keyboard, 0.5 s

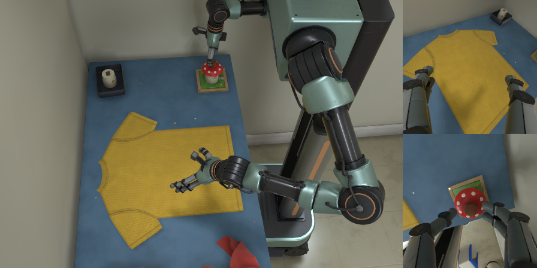R 56 1180 1195, -6 100 2, 19 -1 98, 46, tips 0 -32 146, 12 31 147, -12 31 147. L -21 1134 658, -54 71 45, 53 -12 84, 126, tips 0 75 145, 12 -74 147, -12 -74 147. Base. Camera 1321, 1 82 57, 100 -1 0

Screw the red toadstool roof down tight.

R> a21 r49 w6 i3 e4 j19 z24 thumb 0 -4 0 index 0 4 0 middle 0 3 0
